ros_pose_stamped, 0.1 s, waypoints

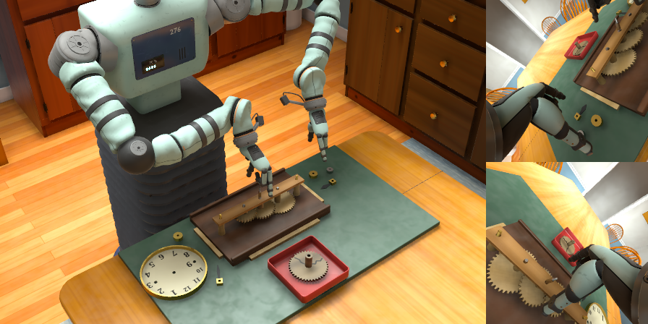R 416 68 137, -1 -7 -100, 100 -2 -1, 60, tips 12 -10 103, 13 88 104, 5 37 65. L 376 303 116, 0 -1 -100, -96 26 0, 61, tips 13 11 103, 13 -89 104, 5 -36 63. Base. Camera 1453 -682 1264, -64 43 -63, 58 81 -3
right_pose: {position: {x: 0.4159, y: 0.0676, z: 0.1372}, orientation: {x: 0.712, y: 0.701, z: -0.027, w: 0.020}}
right_gripper: {position: 0.0598}
right_thumb: {thumb_x: 0.0125, thumb_y: -0.0096, thumb_z: 0.1033}
right_index: {index_x: 0.0127, index_y: 0.0884, index_z: 0.1040}
right_middle: {middle_x: 0.0048, middle_y: 0.0372, middle_z: 0.0655}
left_pose: {position: {x: 0.3755, y: 0.3035, z: 0.1163}, orientation: {x: 0.607, y: -0.795, z: 0.002, w: 0.001}}
left_gripper: {position: 0.0608}
left_thumb: {thumb_x: 0.0125, thumb_y: 0.0107, thumb_z: 0.1032}
left_index: {index_x: 0.0131, index_y: -0.0889, index_z: 0.1039}
left_middle: {middle_x: 0.0049, middle_y: -0.0365, middle_z: 0.0627}
base: {forward: 0.0000, left: 0.0000, turn_left: 0.000}

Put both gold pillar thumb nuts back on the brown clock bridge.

right_pose: {position: {x: 0.4161, y: 0.0674, z: 0.1368}, orientation: {x: 0.712, y: 0.701, z: -0.027, w: 0.020}}
right_gripper: {position: 0.0603}
right_thumb: {thumb_x: 0.0126, thumb_y: -0.0109, thumb_z: 0.1030}
right_index: {index_x: 0.0128, index_y: 0.0887, index_z: 0.1040}
right_middle: {middle_x: 0.0049, middle_y: 0.0365, middle_z: 0.0628}
left_pose: {position: {x: 0.3757, y: 0.3037, z: 0.1167}, orientation: {x: 0.610, y: -0.792, z: 0.001, w: 0.002}}
left_gripper: {position: 0.0603}
left_thumb: {thumb_x: 0.0126, thumb_y: 0.0108, thumb_z: 0.1033}
left_index: {index_x: 0.0131, index_y: -0.0891, index_z: 0.1038}
left_middle: {middle_x: 0.0049, middle_y: -0.0365, middle_z: 0.0625}
base: {forward: 0.0006, left: -0.0005, turn_left: 0.000}
